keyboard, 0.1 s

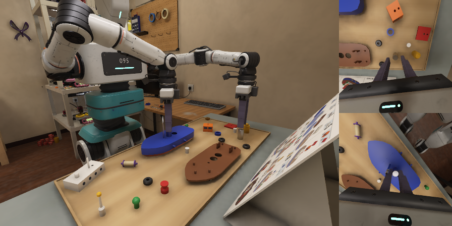R -10 256 644, 0 100 0, 7 0 100, 23. L 304 258 676, 0 100 0, 56 0 83, 40. Base. Camera 1161, -1 29 96, 100 3 0

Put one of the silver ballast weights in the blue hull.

R> f6 x23
